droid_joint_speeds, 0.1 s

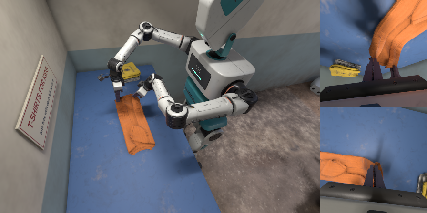R joints 104 27 -118 77 -75 69 43, 567 -175 130, 8 2 -100, 4 -100 -1, 4. L joints 87 1 -100 96 55 -57 66, 452 -185 132, 39 -45 -80, 68 73 -8, 2. Torso joints 388. Base. Camera 570 531 858, -26 -60 -76, -94 32 8

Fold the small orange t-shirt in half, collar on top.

[0.12, -0.14, 0.04, 0.12, -0.03, 0.03, 0.26, 1.00, 0.13, 0.30, 0.09, 0.33, 0.12, -0.09, -0.04, 1.00, 0.000, 0.000, 0.000, 0.00]
